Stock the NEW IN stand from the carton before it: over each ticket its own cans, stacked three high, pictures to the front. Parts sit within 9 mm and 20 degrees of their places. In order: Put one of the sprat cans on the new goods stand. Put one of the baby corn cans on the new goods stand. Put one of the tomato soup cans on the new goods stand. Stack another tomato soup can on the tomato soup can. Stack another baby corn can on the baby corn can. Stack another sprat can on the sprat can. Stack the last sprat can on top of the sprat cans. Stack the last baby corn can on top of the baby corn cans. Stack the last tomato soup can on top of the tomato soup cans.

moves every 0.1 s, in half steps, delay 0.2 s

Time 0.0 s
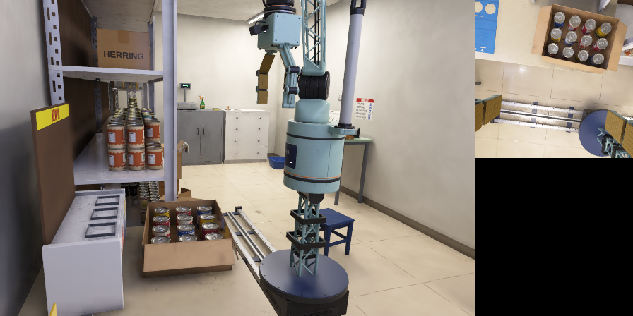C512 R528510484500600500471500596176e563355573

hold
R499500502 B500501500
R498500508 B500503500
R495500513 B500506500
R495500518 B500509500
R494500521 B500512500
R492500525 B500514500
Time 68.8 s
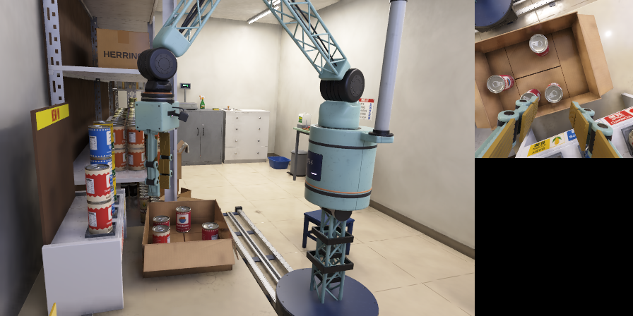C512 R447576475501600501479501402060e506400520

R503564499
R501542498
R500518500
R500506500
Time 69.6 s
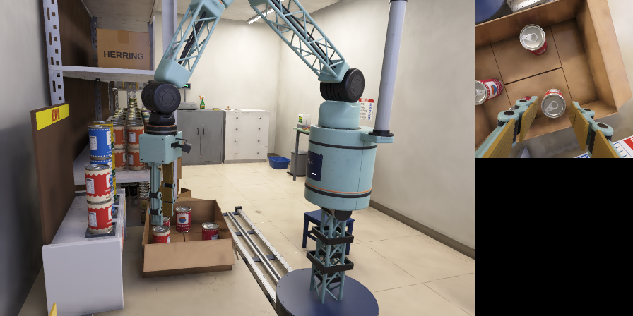C512 R448591475500600500479500402060e501409516

R503552499
R503548499
R500534500
R499522502499502502482
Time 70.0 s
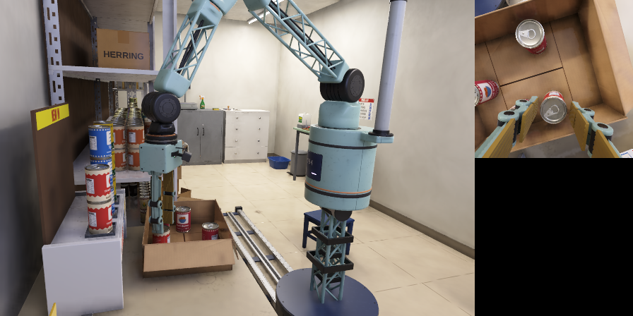C512 R449599475500600500479500402060e499414514

R500510500
R500504500500500500500
hold
R500502500
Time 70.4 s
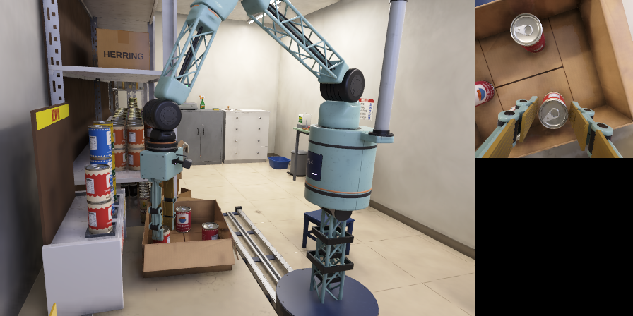C512 R448603475500600500478500402055e498418513

hold
hold
hold
hold
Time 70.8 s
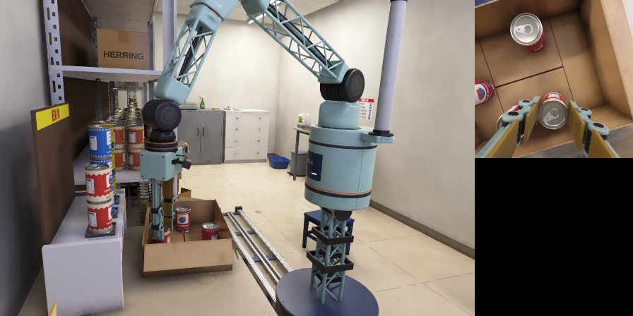C512 R448603475500600500478500402051e498418513

R500478500
R500450500
R500410500500502500500
R499388497500506500500
R498374486501516498500
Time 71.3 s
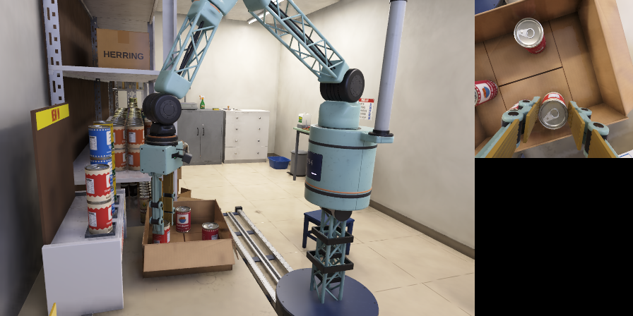C512 R449596475500600500478500402051e499415514

R496372473501530498500
R490376461501548498500
R488378453501562498500
R486384448501572498500
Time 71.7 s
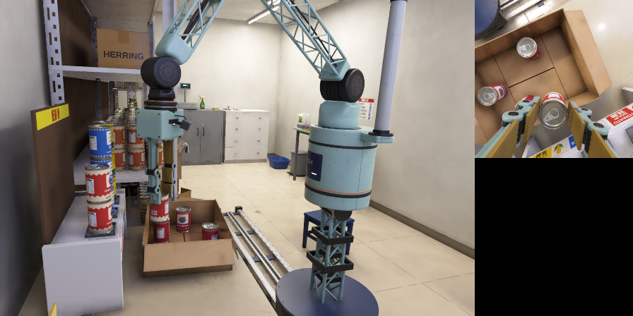C512 R448571471499600500463499407051e508398519

R482388444500578500500
R479392440500580500500
R476396436498582499500
R468402430497582501500
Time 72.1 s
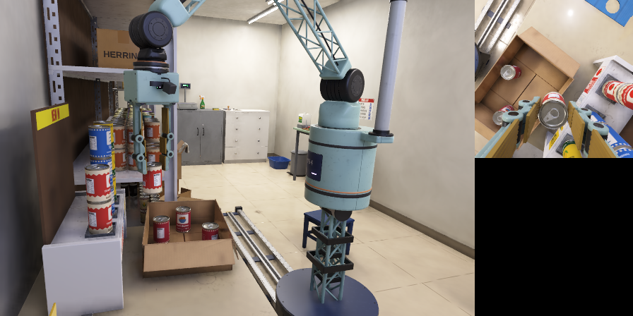C512 R444544459500600501417500444051e516389520

R463408427499582502500
R450418421499580502500
R441432414499580502500
R433456415497572501500
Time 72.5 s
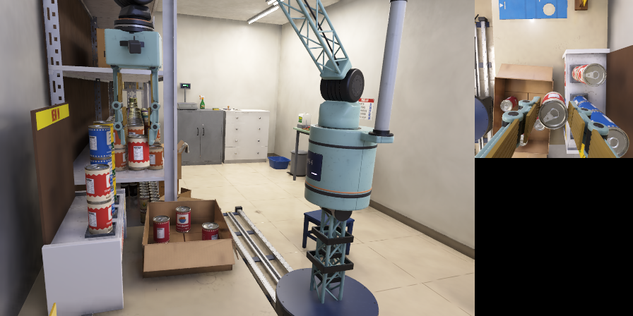C512 R437524444500600501400500500051e517392516

R434482422497560501500
R444504442496542503500
R459512461498526504500
R477508479497512505500
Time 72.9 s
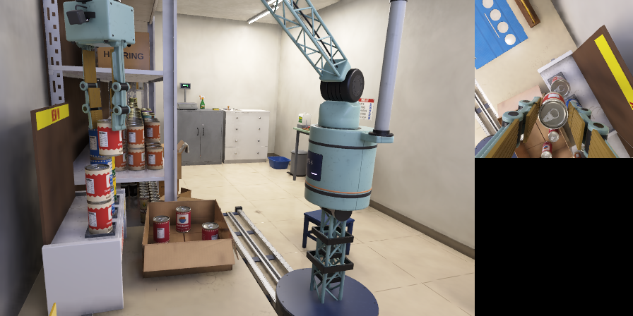C512 R424519429502600501409501542051e509410506

R489506490496504503500
hold
hold
R499510502
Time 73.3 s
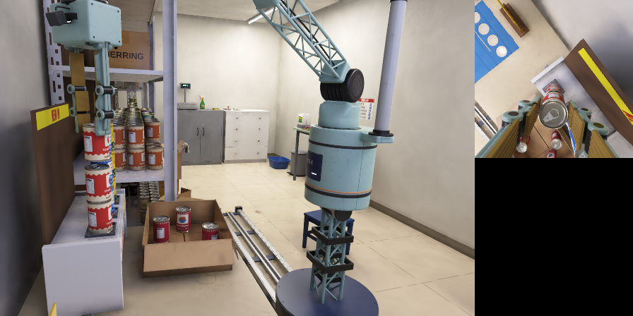C512 R422520426500600500412500547051e507414505

R499520502
R500524500
R500516500
R500508500
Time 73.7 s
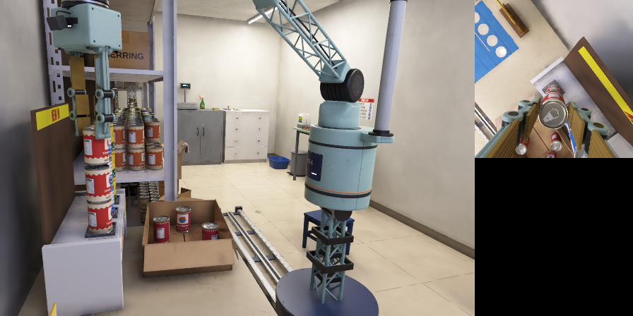C512 R421523427500600500412500547051e507414505

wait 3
R500502500500500500514
hold
R500500500
hold
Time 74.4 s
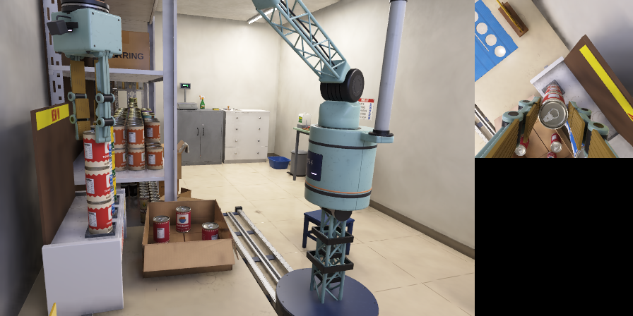C512 R421524427500600500412500547051e507415505

hold
hold
hold
R500480500
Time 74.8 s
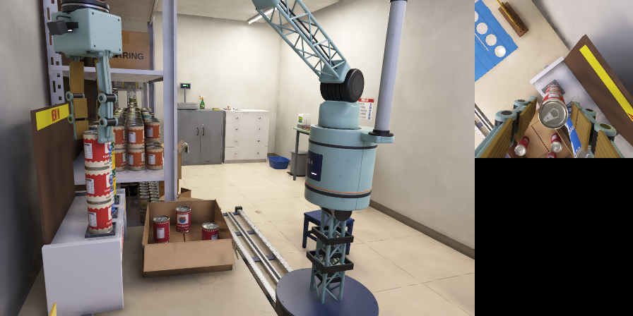C512 R421524427500600500412500547065e507415505

R503460499
R520450505
R545456514500500500540
R575466525500500500540
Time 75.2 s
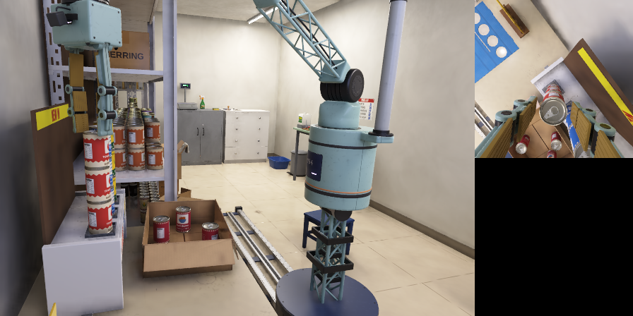C512 R422519427500600500412500547065e507414505

R601474531500500500540
R614484536503500499540
R614490536503500499529
R601494531
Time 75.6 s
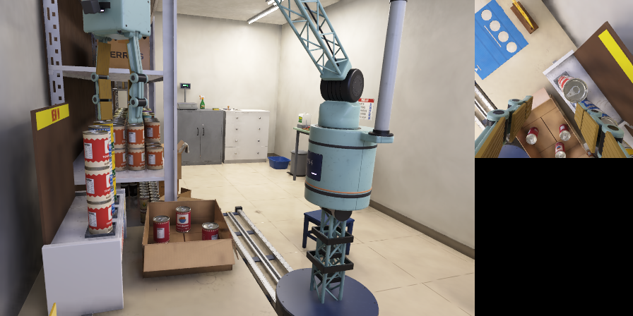C512 R441513433499600499412499547095e522390512

R587494528
R563496518
R540498514
R517500506
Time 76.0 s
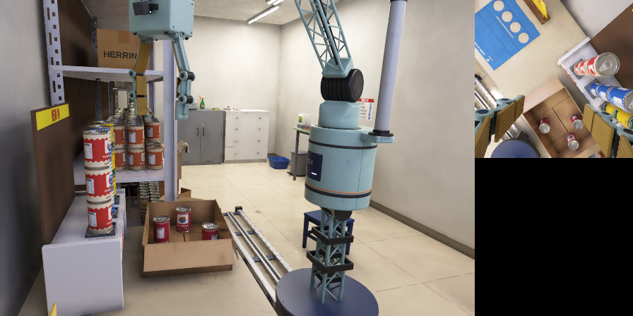C512 R458512438498600499412499547110e532378516

hold
R501502498
hold
hold
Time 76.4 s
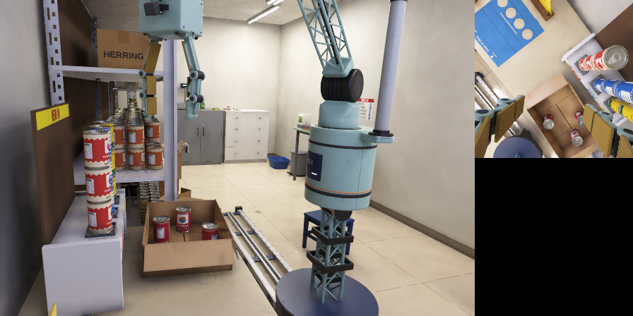C512 R462511440499600500412499547110e535375518

hold
hold
hold
hold
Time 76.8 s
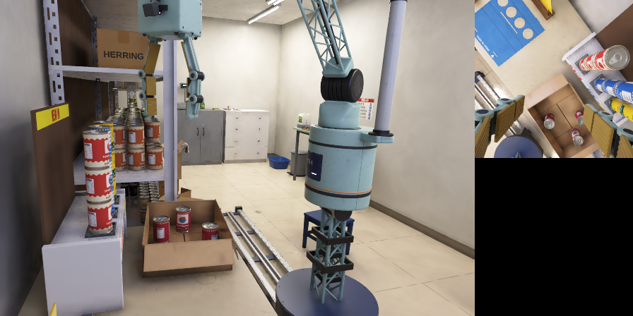C512 R462512439500600500412500547110e535376517

hold
hold
hold
hold
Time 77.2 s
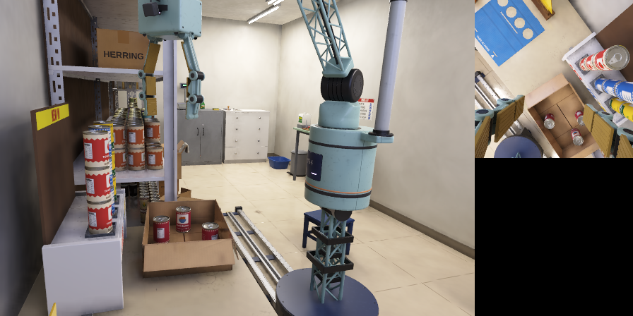C512 R462512439500600500412500547110e535376517

done
